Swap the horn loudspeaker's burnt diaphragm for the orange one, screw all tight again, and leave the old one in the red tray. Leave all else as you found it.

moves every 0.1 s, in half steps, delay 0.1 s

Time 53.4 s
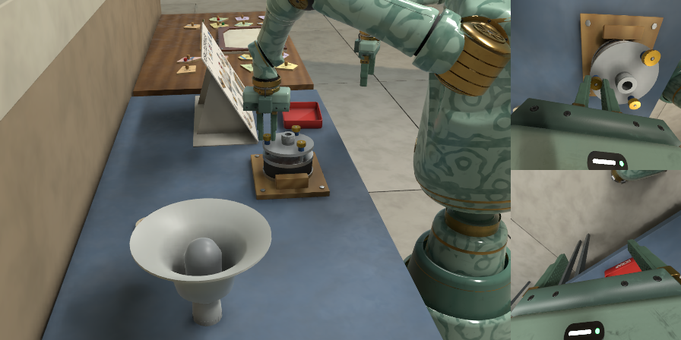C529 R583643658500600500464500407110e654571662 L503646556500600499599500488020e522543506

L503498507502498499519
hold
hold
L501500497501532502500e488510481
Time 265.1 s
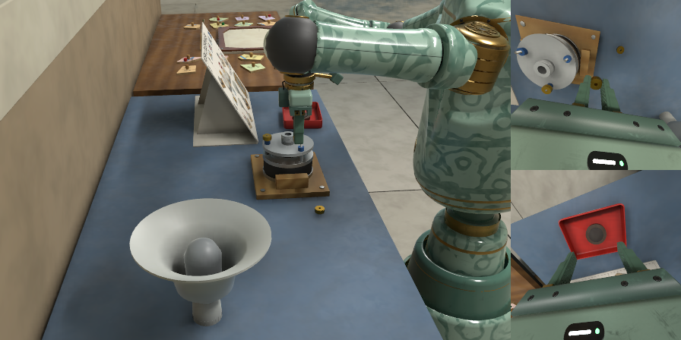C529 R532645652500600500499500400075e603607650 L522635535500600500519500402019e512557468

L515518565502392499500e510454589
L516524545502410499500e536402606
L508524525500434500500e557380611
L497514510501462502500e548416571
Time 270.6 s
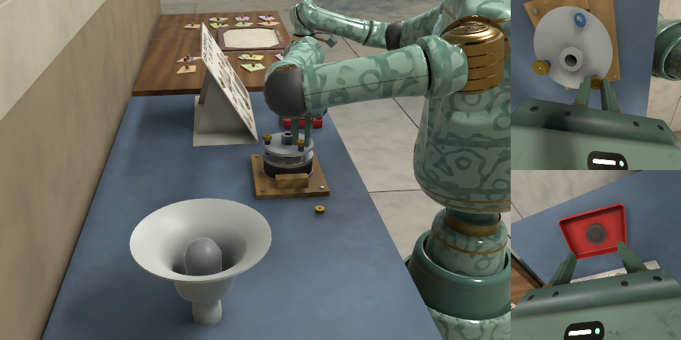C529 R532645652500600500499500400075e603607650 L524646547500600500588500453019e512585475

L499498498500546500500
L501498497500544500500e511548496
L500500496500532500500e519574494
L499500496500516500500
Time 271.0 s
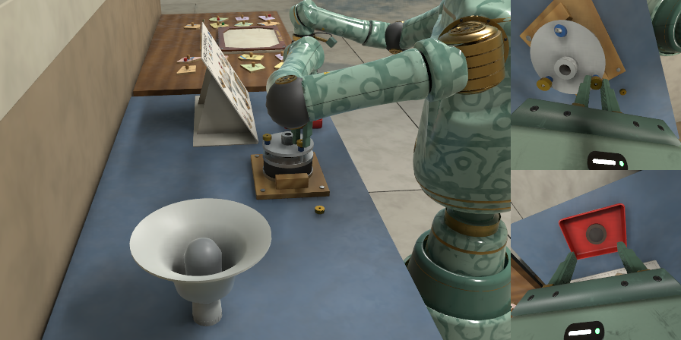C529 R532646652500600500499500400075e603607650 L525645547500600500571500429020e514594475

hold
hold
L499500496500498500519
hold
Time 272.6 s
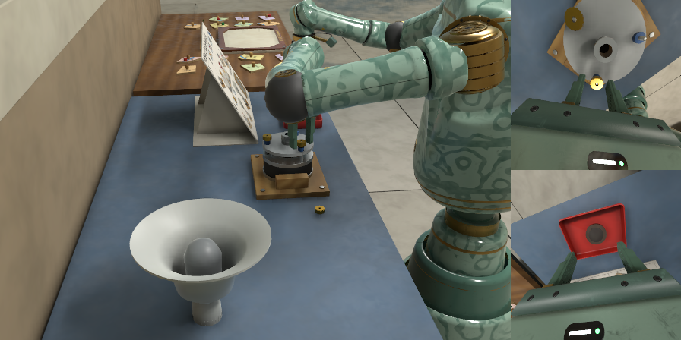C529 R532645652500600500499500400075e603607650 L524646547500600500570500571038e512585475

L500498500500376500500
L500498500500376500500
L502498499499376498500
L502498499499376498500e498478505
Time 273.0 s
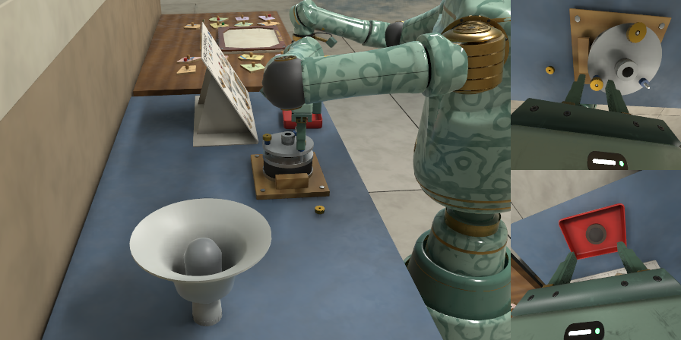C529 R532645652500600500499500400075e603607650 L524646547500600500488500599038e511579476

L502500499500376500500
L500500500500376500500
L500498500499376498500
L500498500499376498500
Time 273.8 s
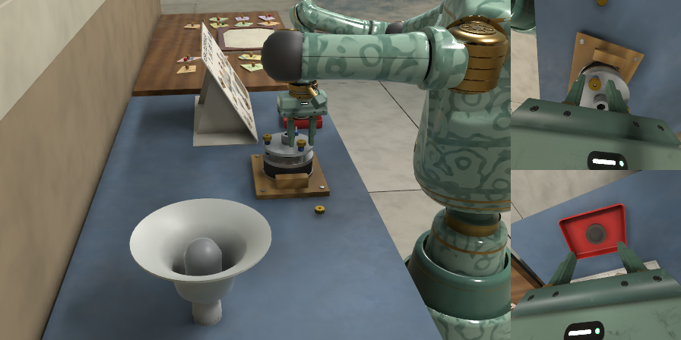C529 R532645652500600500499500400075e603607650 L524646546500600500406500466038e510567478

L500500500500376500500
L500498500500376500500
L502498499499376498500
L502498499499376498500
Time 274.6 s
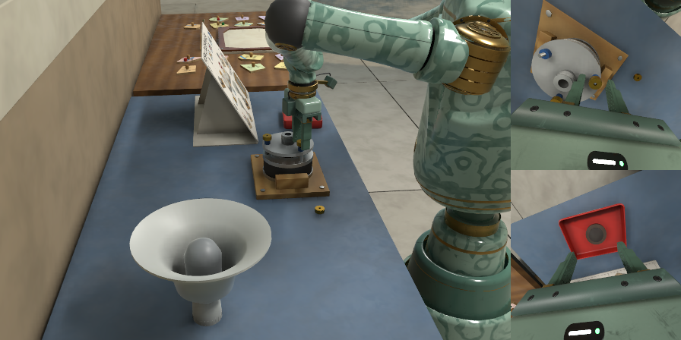C529 R532645652500600500499500400075e603607650 L524646546500600500554500416024e513554484

L502498499500454500500
hold
hold
L502500499500532500500
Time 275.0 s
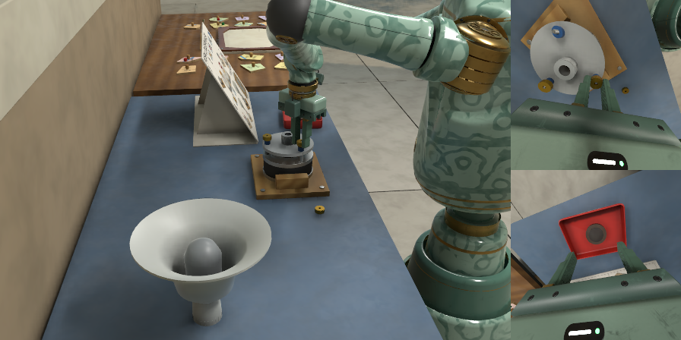C529 R532645652500600500499500400075e603607650 L524646546500600500570500428020e513553484

L502500499500580500500
L502500499500614500500
L502500499500624500500
L503500497500626500500
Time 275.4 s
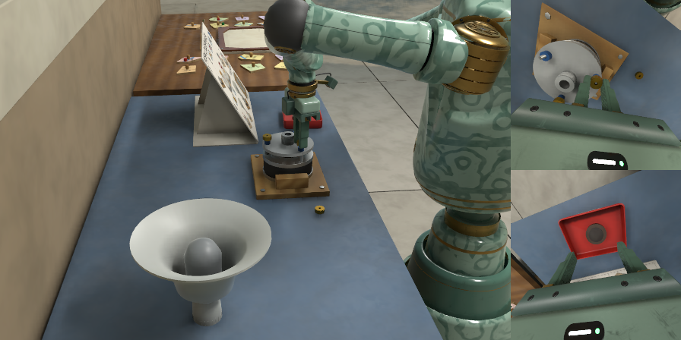C529 R532645652500600500499500400075e603607650 L524646547500600500507500400020e512559482

L503500497500626500500
L503500497500626500500
L502498495500626500500
L502498495500626500500
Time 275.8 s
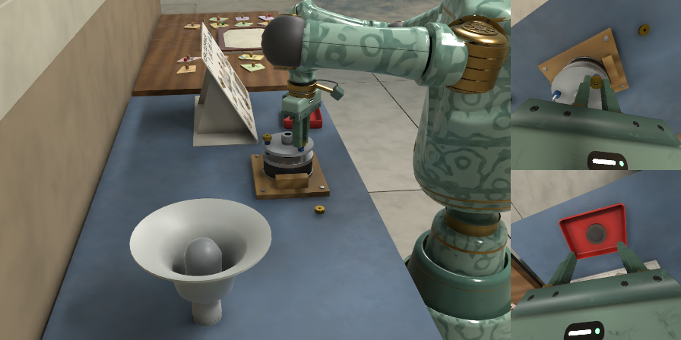C529 R532645652500600500499500400075e603607650 L524646547500600500426500432020e511565479

L500498496500626500500
L500498496500626500500
L500498496501626502500
L500498494501624502500
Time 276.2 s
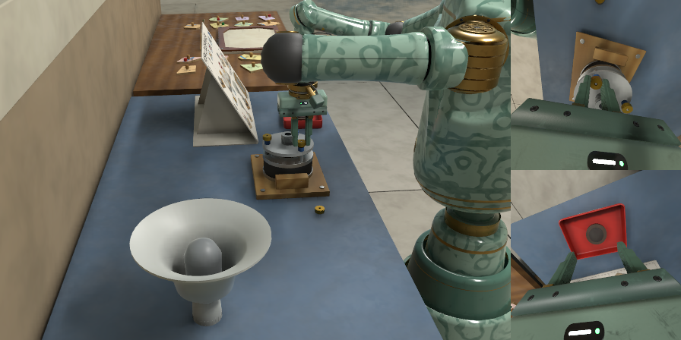C529 R532645652500600500499500400075e603607650 L524646547501600500401501515020e510572478

L500498494499624503500
L498498494499626503500
L498498494499626503500
L498498494501626502500
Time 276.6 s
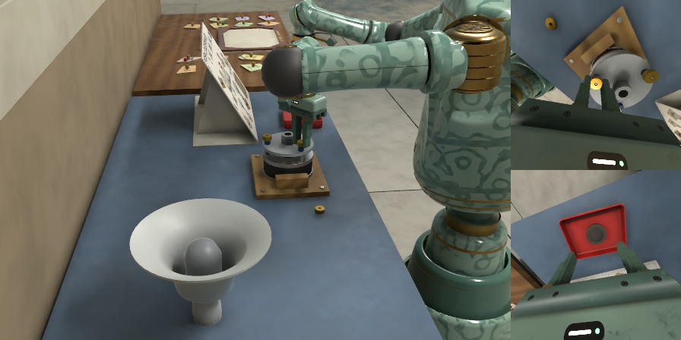C529 R532645652500600500499500400075e603607650 L525646547500600500450500587020e511577476

L499498496501626502500
L499498496501626502500
L499498496501624502500
L499498496501624502500
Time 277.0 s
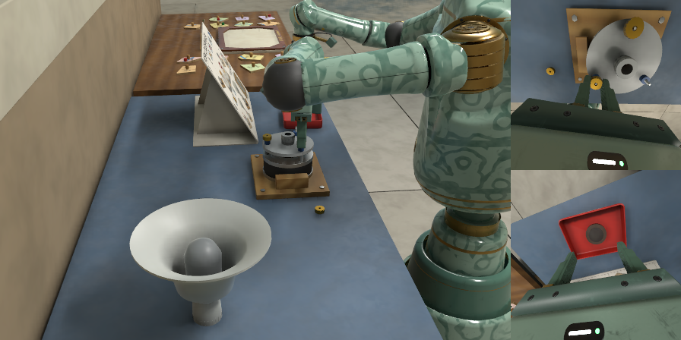C529 R532645652500600500499500400075e603607650 L525646547500600500536500593020e511583476

L499498496501626502500
L499498498501626502500
L499498498501626502500
L499498498500626500500
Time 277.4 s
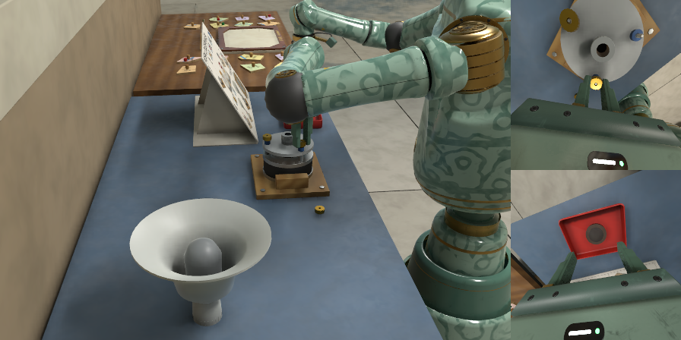C529 R532645652500600500499500400075e603607650 L525646547500600500596500529020e512588475

L499500498500624500500
L500500500500624500500
L500498500500624500500e511536500
L502498499500594500500
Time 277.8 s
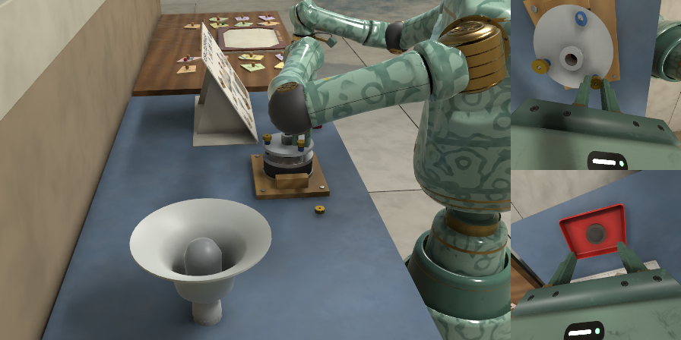C529 R532645652500600500499500400075e603607650 L524646547500600500582500443020e514595475

L502498499500546500500
hold
hold
L502498499500500500518
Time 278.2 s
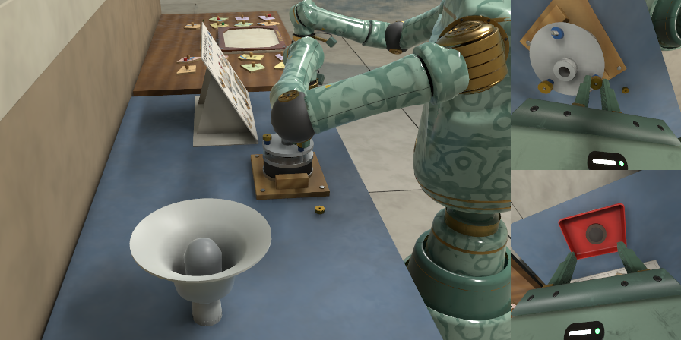C529 R532645652500600500499500400075e603607650 L524646547500600500569500428020e515596475

hold
hold
hold
hold
L499500498500468500500
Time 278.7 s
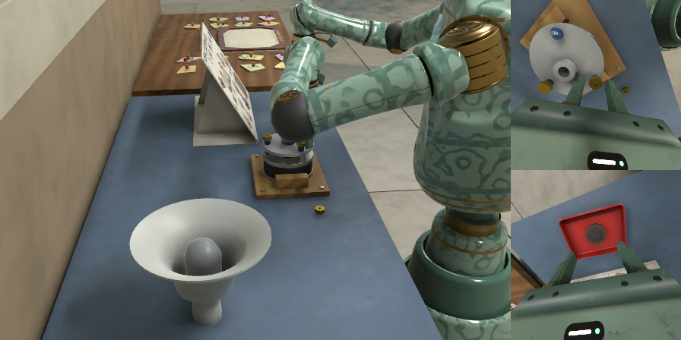C529 R532645652500600500499500400075e603607650 L525646547500600500569500428038e515596475

L499500498500420500500
L500500500500386500500
L502498499500376500500
L502498499500376500500
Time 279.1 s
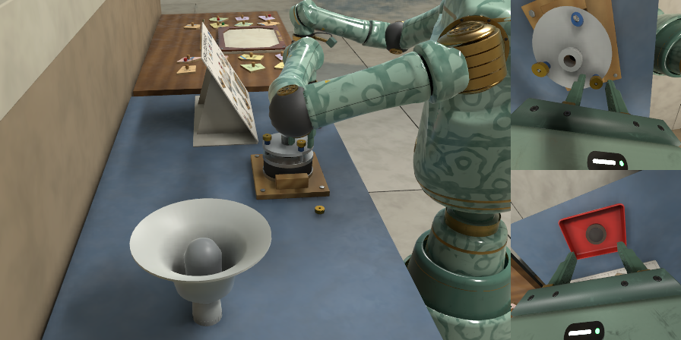C529 R532645652500600500499500400075e603607650 L524646547500600500598500479038e513591475

L502498499500376500500
L500500500500376500500
L500500500500376500500
L502498499500376500500
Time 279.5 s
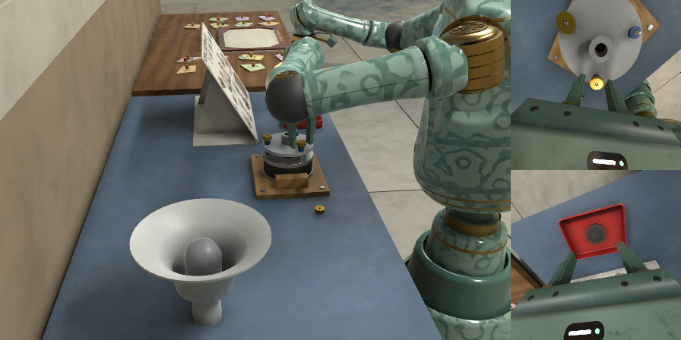C529 R532645652500600500499500400075e603607650 L524646547500600500578500563038e512585475

L502498499500376500500e496478501
L502498499500376500500
L500500500500376500500
L500498500500376500500
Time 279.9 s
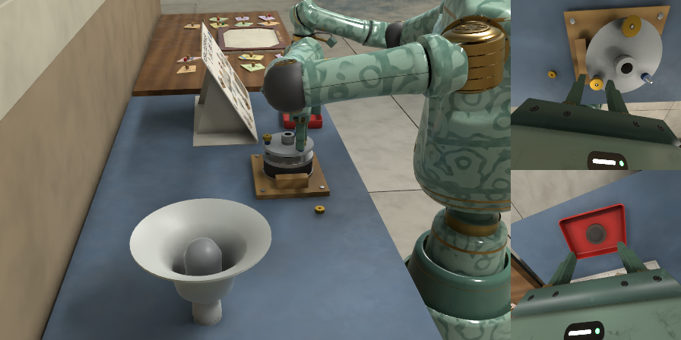C529 R532645652500600500499500400075e603607650 L524646547500600500499500600038e511580476

L500498500500376500500
L501498497499376498500
L501498497499376498500
L500498500500376500500
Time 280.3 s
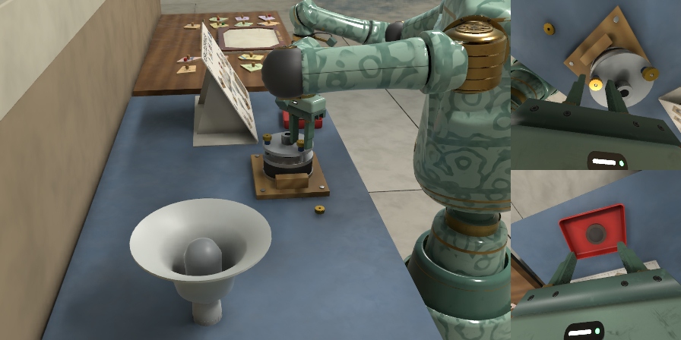C529 R532645652500600500499500400075e603607650 L524646547500600500421500562038e510574477

L500500500500376500500
L502500499499376498500
L502498499499376498500
L500498500500376500500
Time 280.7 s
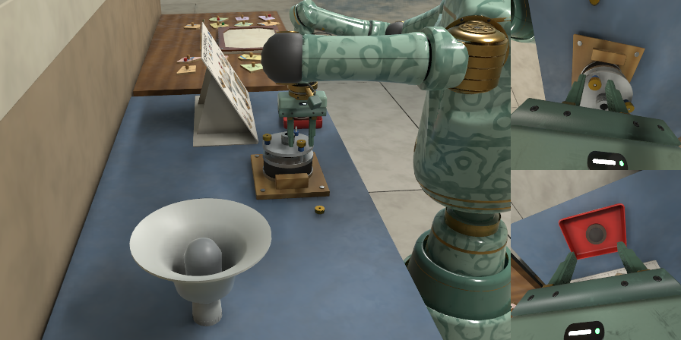C529 R532645652500600500499500400075e603607650 L524646547500600500403500477038e510568479

L500498500500376500500
L502498499500374500500
L502498499499376498500
L502500499499376498500e504476509
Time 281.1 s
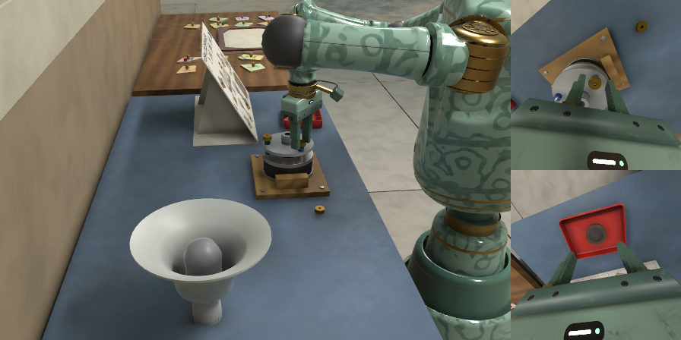C529 R532645652500600500499500400075e603607650 L524646547500600500458500409038e511561481

L499500498500376500500
L499500498500376500500
L500498500500376500463
L501498502500406500500
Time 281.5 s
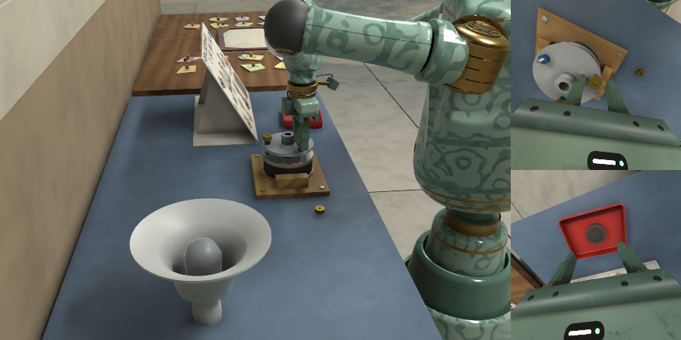C529 R532645652500600500499500400075e603607650 L524646546500600500544500410035e512555484

L502498499500456500500
hold
hold
L502498499500532500500
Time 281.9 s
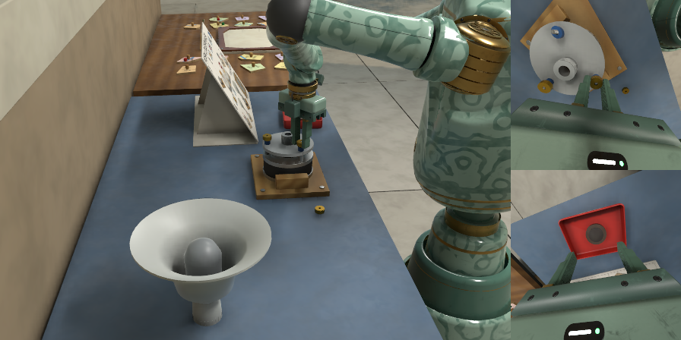C529 R532645652500600500499500400075e603607650 L524646546500600500569500428021e513553485

L502498499500580500500
L502498499500612500500
L502498499500622500500
L503498497500624500500
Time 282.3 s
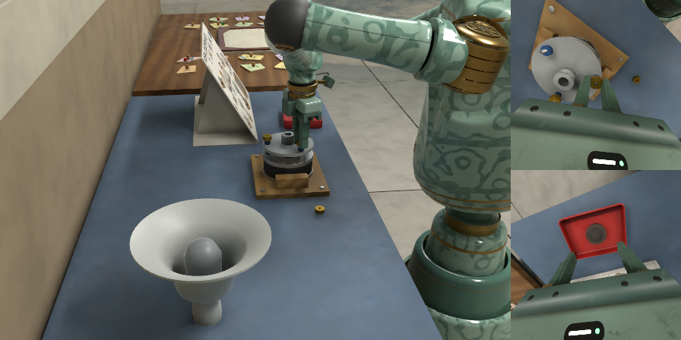C529 R532645652500600500499500400075e603607650 L524646547500600500518500402021e512559482

L503498497500626500500
L503498497500626500500
L502498495500626500500
L502498495500626500500
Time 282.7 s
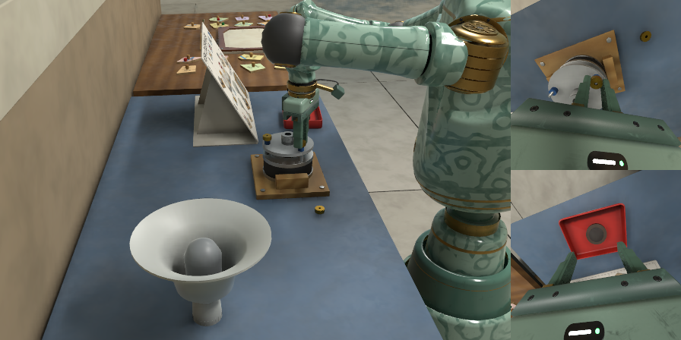C529 R532645652500600500499500400075e603607650 L524646547500600500435500424021e511565480

L502498495500626500500
L501498493500624500500
L500498494500624500500
L500498494500626500500
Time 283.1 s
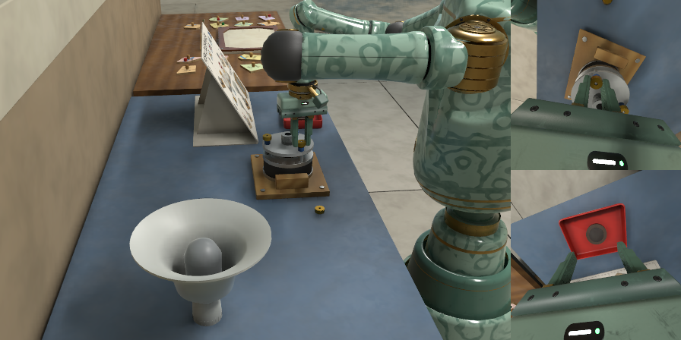C529 R532645652500600500499500400075e603607650 L524646547500600500400500504020e510572478

L500498494499626503500
L497498493499624503500
L498498494499624503500
L498498494501626502500
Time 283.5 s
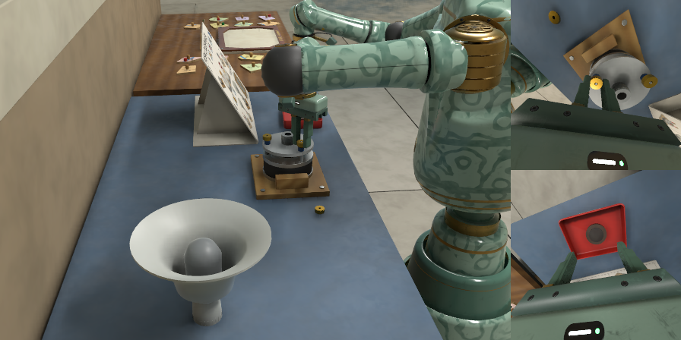C529 R532645652500600500499500400075e603607650 L525646547500600500441500580020e511577477

L496498495501626502500
L496498495501624502500
L496498495501624502500
L497498497501626502500
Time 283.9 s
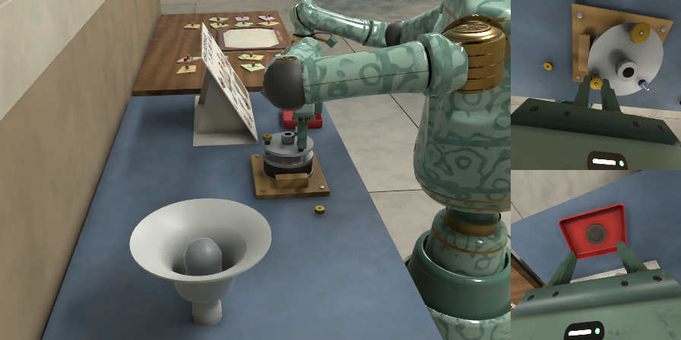C529 R532645652500600500499500400075e603607650 L525646547501600500526500597020e511583475

L497498497501626502500
L497498499501624502500
L497498499501624502500
L497498499501626502500
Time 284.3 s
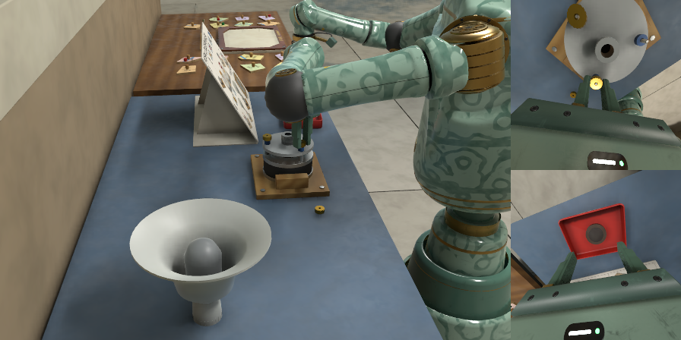C529 R532645652500600500499500400075e603607650 L525646547500600500592500540020e512588475

L498498501501626502500e508534499
L500498500501624502500
L500498500502624499500
L500498500502594499500
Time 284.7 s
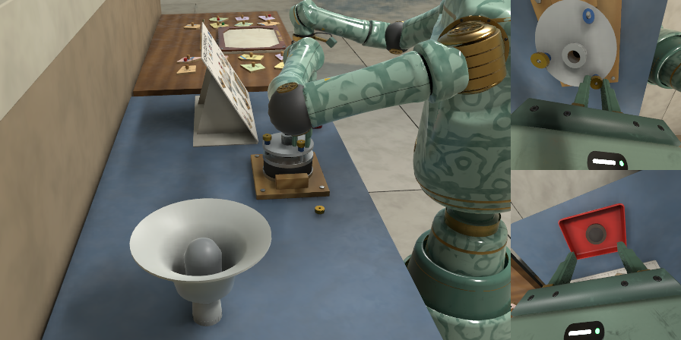C529 R532645652500600500499500400075e603607650 L524646547500600500588500453020e514595475

L502498499500546500500
L502498499
hold
hold
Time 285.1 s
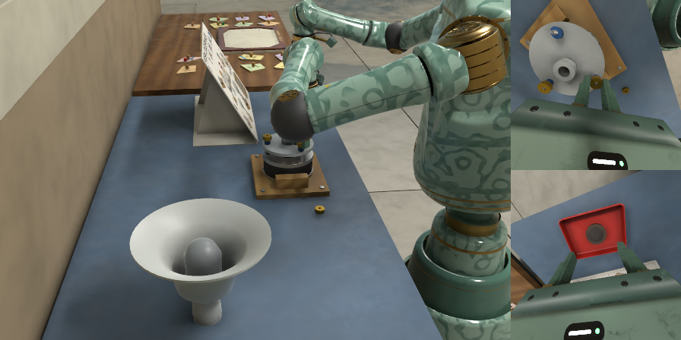C529 R532645652500600500499500400075e603607650 L524646547500600500569500428020e514596475

hold
L502498499500500500518
hold
hold
hold
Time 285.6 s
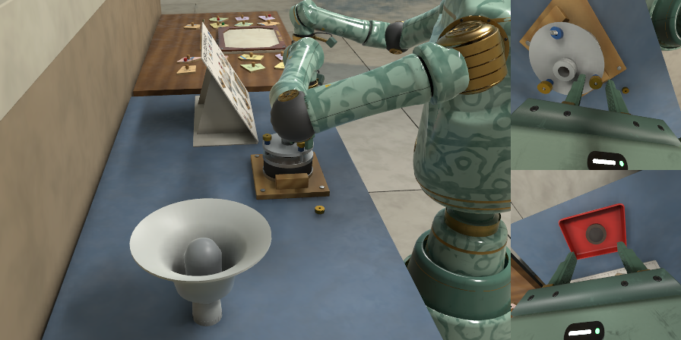C529 R532645652500600500499500400075e603607650 L524646547500600500569500428038e514596475

L500500500500488500500
L500500500500444500500
L500498500500400500500
L502498499500380500500
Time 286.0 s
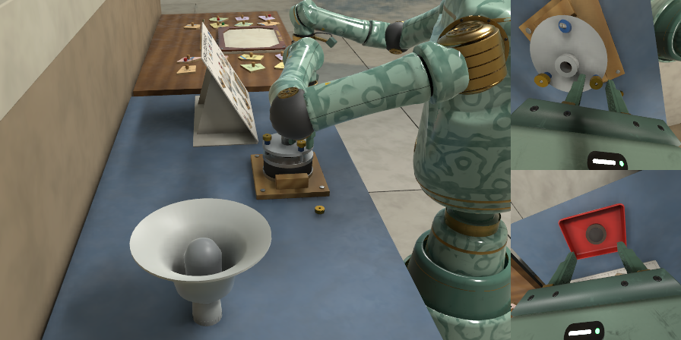C529 R532645652500600500499500400075e603607650 L524646547500600500591500458038e514593475

L502498499500376500500
L501500497500376500500e494478500
L499500498500376500500
L500498500500376500500
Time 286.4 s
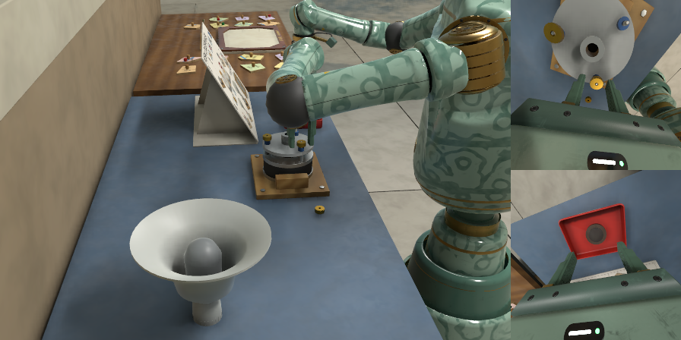C529 R532645652500600500499500400075e603607650 L524646547500600500590500544038e512588475

L500498500500376500500
L502498499500376500500
L502500499500376500500
L502498499500376500500
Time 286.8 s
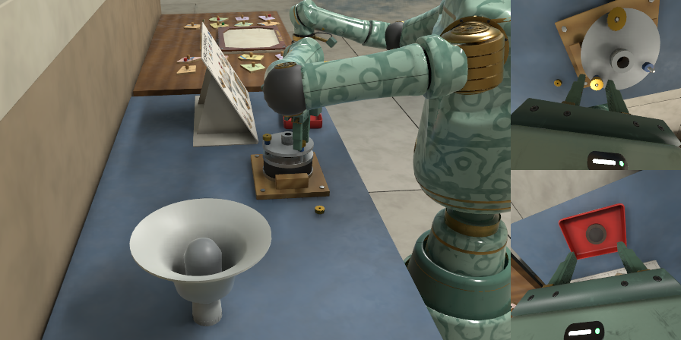C529 R532645652500600500499500400075e603607650 L524646547500600500522500598038e511582476

L500498500500376500500
L500498500499376498500
L502500499499376498500
L501500497500376500500e500478504
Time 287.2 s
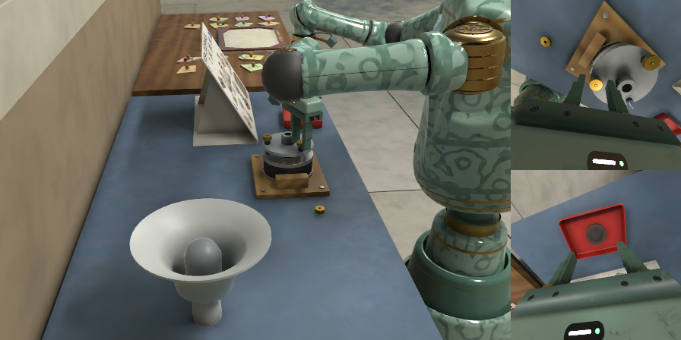C529 R532645652500600500499500400075e603607650 L524646547500600500437500578038e510576477

L499498498500376500500
L500498500499374498500
L500498500499374498500
L502500499500376500500
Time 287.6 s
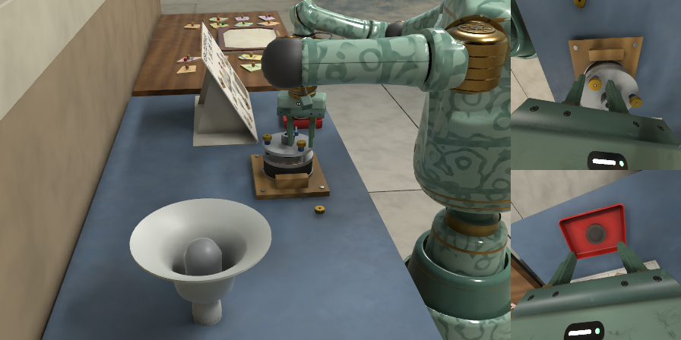C529 R532645652500600500499500400075e603607650 L524646547500600500400500499038e510570478

L502500499500376500500
L502498499500376500500
L500498500499376498500
L500498500499376498500
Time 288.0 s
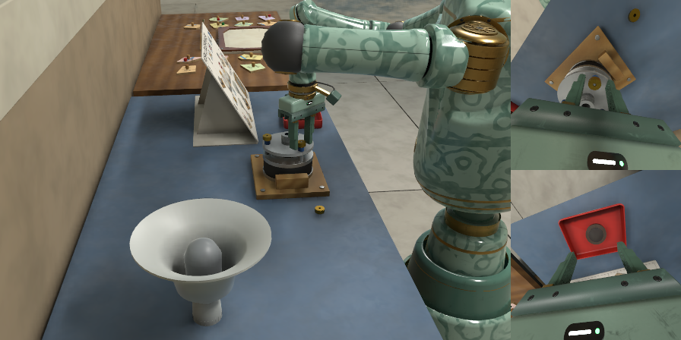C529 R532645652500600500499500400075e603607650 L524646546500600500438500421038e511564480

L500498500500376500500
L502498499500376500500
L502498499500376500500
L502500499500376500500e505476513
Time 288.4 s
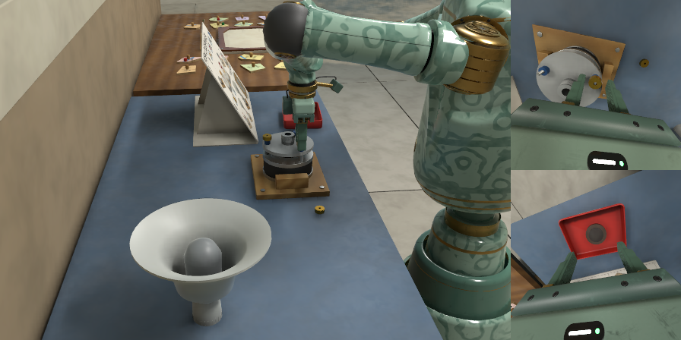C529 R532645652500600500499500400075e603607650 L524646546500600500523500403038e512557483

L502500499500388500462
L500500500500430500500
L500496500502474499500
hold
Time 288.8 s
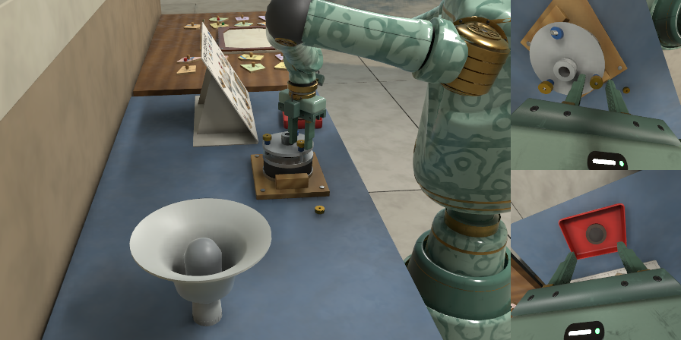C529 R532645652500600500499500400075e603607650 L524646546500600500570500428038e513554484

hold
hold
L502500499498512501500
L502500499498554501500
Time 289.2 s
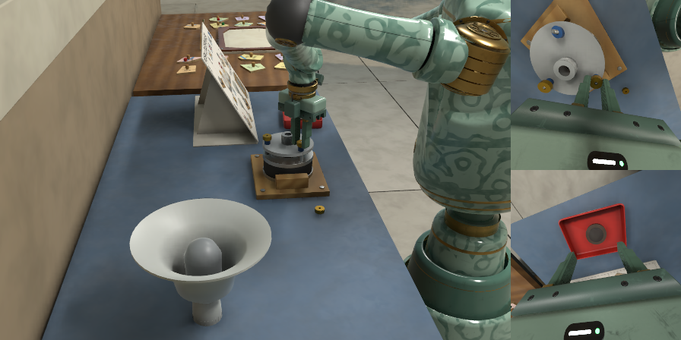C529 R532645652500600500499500400075e603607650 L524646546500600500568500426020e513554484

L502500499500598500500
L502500499500622500500
L502500499500626500500
L503500497500626500500
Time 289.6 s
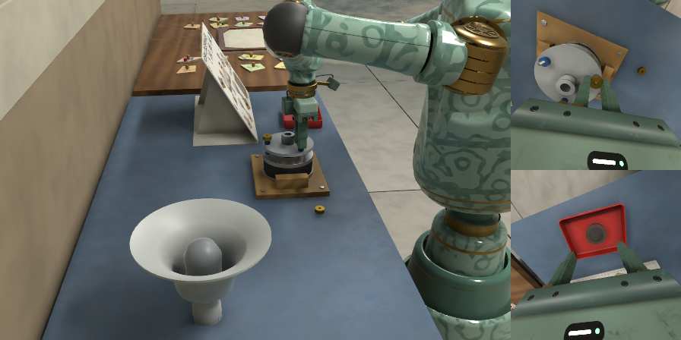C529 R532645652500600500499500400075e603607650 L524646547500600500496500400020e511560482

L503500497500626500500
L502500495500626500500
L500500496500626500500
L500500496500626500500
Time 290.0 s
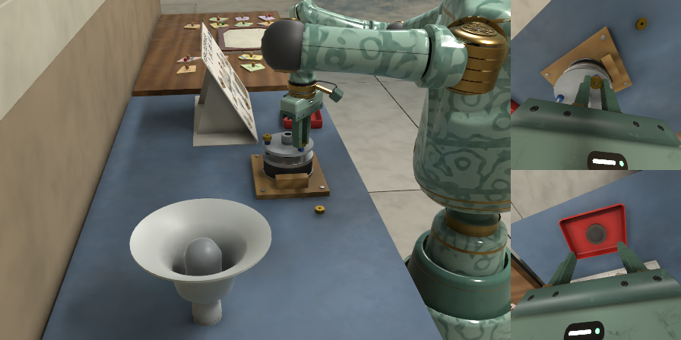C529 R532645652500600500499500400075e603607650 L524646547500600500419500441020e510567479

L500500494500624500500
L500500494500626500500
L500500494499626503500
L498500494499626503500
